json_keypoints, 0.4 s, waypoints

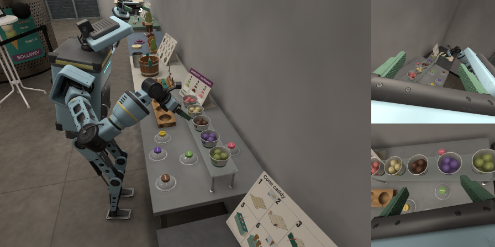R 532 -370 327, 60 30 -74, 40 -92 -5, 110. L 300 329 652, 56 -82 -8, -82 -57 10, 110. Base. Camera 491 -1305 915, 5 82 -58, 100 -6 0
{"right": {"points": [460.3, -405.7, 415.9, 506.6, -310.4, 329.8, 558.4, -429.5, 323.9]}, "left": {"points": [232.3, 427.6, 661.2, 246.6, 291.9, 658.1, 352.9, 365.7, 645.5]}, "base": [0.0, 0.0, 0.000]}

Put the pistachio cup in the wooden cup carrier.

{"right": {"points": [532.7, -446.8, 365.1, 607.3, -382.1, 270.8, 602.4, -512.0, 267.5]}, "left": {"points": [232.1, 427.6, 661.2, 246.5, 291.9, 658.1, 352.8, 365.7, 645.5]}, "base": [-0.1, -0.2, 0.000]}
